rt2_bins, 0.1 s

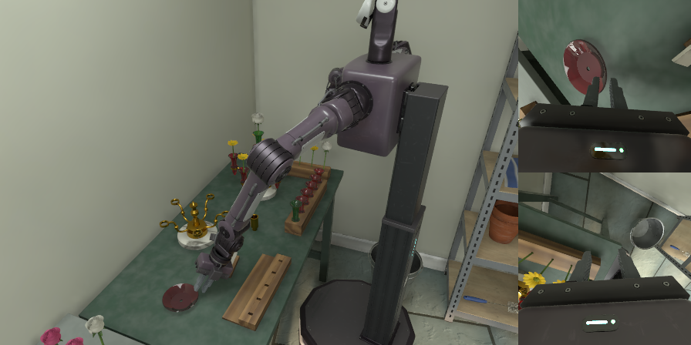R 373 -445 191, 0 0 -100, -78 -62 0, 44. L 360 590 44, 35 40 -85, -56 -64 -53, 17. Base. Camera -299 1187 984, 49 -71 -51, -83 -56 -3

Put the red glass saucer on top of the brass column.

0 128 128 128 128 128 128 153 129 129 126 128 128 128 216 128 128 128
